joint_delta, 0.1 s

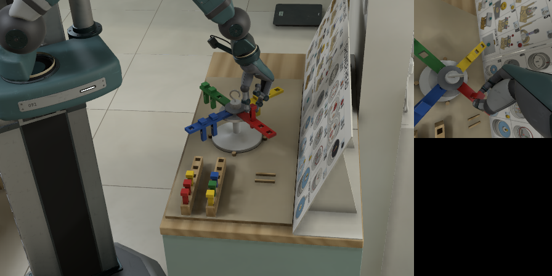R joints -68 41 103 17 -30, 259 487 147, 19 -34 -92, -6 93 -36, 5, tips 15 32 124, 16 59 126, 6 45 62. Torso joints 734. Base. Camera 1473 -173 1061, -74 32 -59, 44 90 -6

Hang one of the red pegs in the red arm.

R503522496482497495t501511497i501490497m500500500
